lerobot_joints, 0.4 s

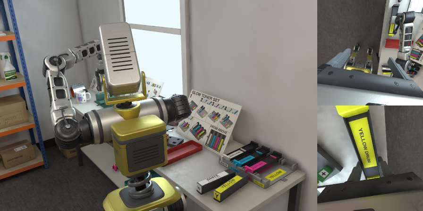R joints 56 20 -56 47 -126 82 8, 565 -227 28, 0 0 -100, -21 98 0, 46. L joints 130 1 -99 69 -50 98 -112, 399 -51 471, 0 0 -100, 0 -100 0, 110. Torso joints 464. Base. Camera -983 320 901, 85 -38 -36, -42 -90 -6
{"right_j1.pos": 56.1, "right_j2.pos": 20.1, "right_j3.pos": -56.4, "right_j4.pos": 47.0, "right_j5.pos": -126.4, "right_j6.pos": 82.2, "right_j7.pos": 7.9, "right_grip.pos": 42, "left_j1.pos": 130.4, "left_j2.pos": 0.8, "left_j3.pos": -98.6, "left_j4.pos": 69.0, "left_j5.pos": -49.6, "left_j6.pos": 97.7, "left_j7.pos": -112.1, "left_grip.pos": 100, "t1.pos": 463.7, "forward.pos": 0.0, "left.pos": 0.0, "turn_left.pos": 0.0}

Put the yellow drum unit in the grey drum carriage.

{"right_j1.pos": 59.5, "right_j2.pos": 24.5, "right_j3.pos": -54.3, "right_j4.pos": 58.0, "right_j5.pos": -124.4, "right_j6.pos": 92.3, "right_j7.pos": 12.3, "right_grip.pos": 32, "left_j1.pos": 130.5, "left_j2.pos": 0.8, "left_j3.pos": -98.5, "left_j4.pos": 69.1, "left_j5.pos": -49.5, "left_j6.pos": 97.7, "left_j7.pos": -112.0, "left_grip.pos": 100, "t1.pos": 463.3, "forward.pos": 0.0, "left.pos": 0.0, "turn_left.pos": 0.0}
